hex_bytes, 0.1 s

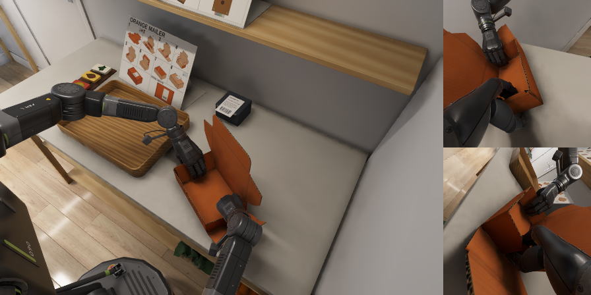R 41 873 408, 26 93 28, -59 -7 80, 0, tips 15 44 121, 19 57 125, 4 53 125, -12 50 121, -27 49 109. L -115 868 577, 3 100 -1, -66 3 75, 44, tips 16 -21 124, 21 -79 126, 4 -81 125, -13 -92 121, -27 -88 110. Base. Camera 894, 1 78 62, 100 -1 0

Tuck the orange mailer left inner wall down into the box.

800800800800800800FFF8008008008008008008008008008008008008008008007F87FE80A80A80688A8F280080080080080080080080080080180E800800800800800800800
